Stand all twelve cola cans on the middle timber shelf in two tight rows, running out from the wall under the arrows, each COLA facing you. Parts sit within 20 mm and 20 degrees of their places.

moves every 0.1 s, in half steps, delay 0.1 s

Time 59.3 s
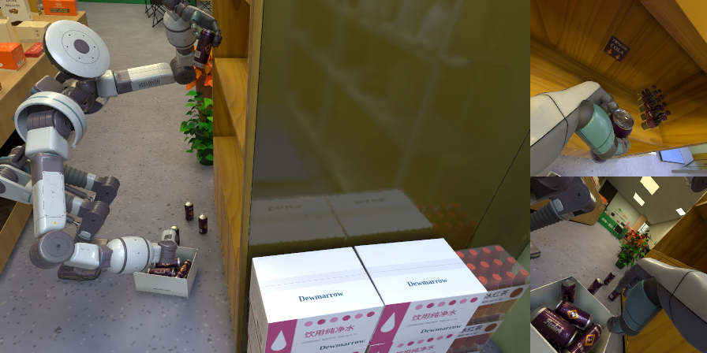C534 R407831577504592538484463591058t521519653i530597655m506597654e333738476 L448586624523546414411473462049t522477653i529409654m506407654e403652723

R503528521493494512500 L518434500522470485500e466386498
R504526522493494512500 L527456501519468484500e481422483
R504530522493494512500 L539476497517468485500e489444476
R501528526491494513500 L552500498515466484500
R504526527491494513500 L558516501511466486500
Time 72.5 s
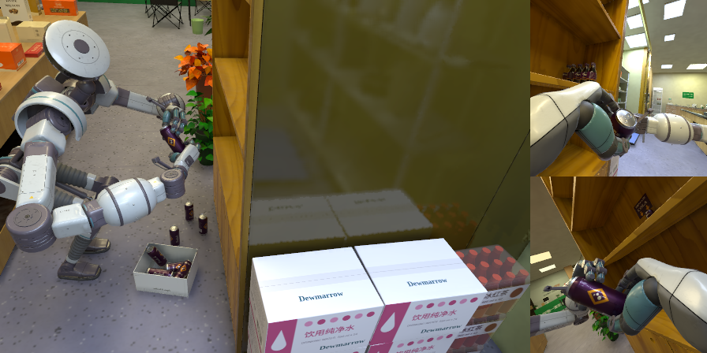C534 R425691581456531585575461553054t521520653i529594655m506594654e337695457 L413677588496549413432562538050t521477653i531407655m506407654e374726743

R498496501t501500500i500501500m500501500 L500494500
R503496496t500496500i500505500m500505500
R506500488t500492500i500509500m500508500
R511500477t500491500i500509500m500508500 L498498501
R516494464t500495500i500505500
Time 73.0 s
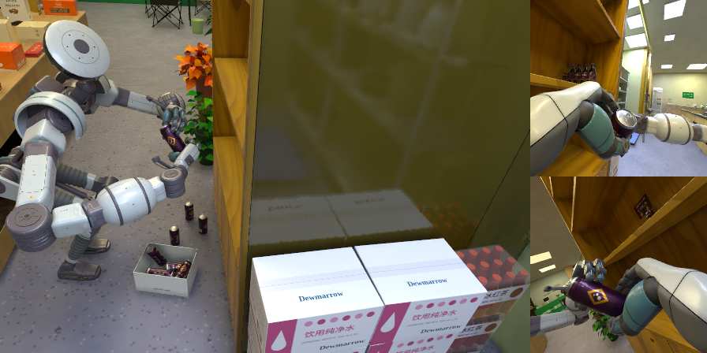C534 R425691580456531585575461553063t521516653i529600655m505600655e337694457 L413676588496549413432562538050t521477653i531407655m506407654e374725743

R523494454498502501500m500502500 L501496506500498500500
R523502451498504501500 L502494514501496502500
R522520457496508502500 L505484529503494505500e493480523
R514540465493510503500 L507468543504492509500e494466534
R505562478489514505500 L509448557503486512500e495454540
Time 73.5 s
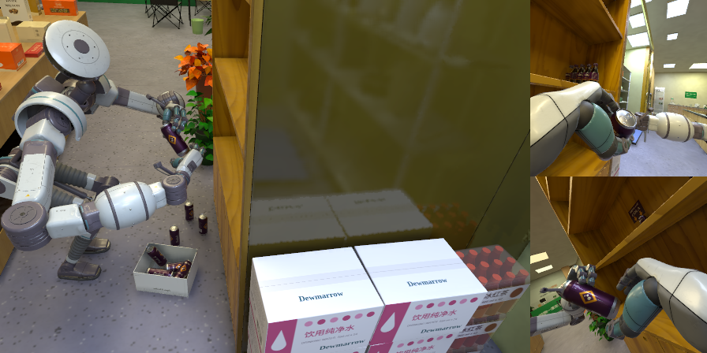C534 R430692569459531586577462551073t521511653i529605655m505604654e335691455 L414675591497549413429560537050t521477653i531407655m506407654e373724745

R498584490487518506500 L513434569505482515500e495444545
R492600502486522507500 L519422577506480517500e497430546
R488608508485524505500 L523410577507478519500e503420543
R488610512483524506500 L528404573506476517500e509414533
R489612514481526507500 L531398565506476517500t504469492e517408523
